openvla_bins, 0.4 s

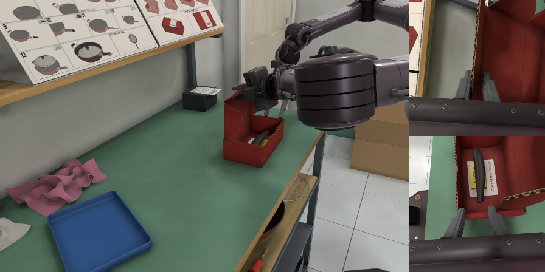R 235 -76 1086, -24 97 -8, -88 -18 45, 40. L 102 -129 947, -53 -2 85, 38 89 25, 18. Base. Camera 512, -5 -89 -44

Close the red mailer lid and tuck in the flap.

127 120 125 128 126 126 93 139 116 115 102 150 85 42 128 128 128
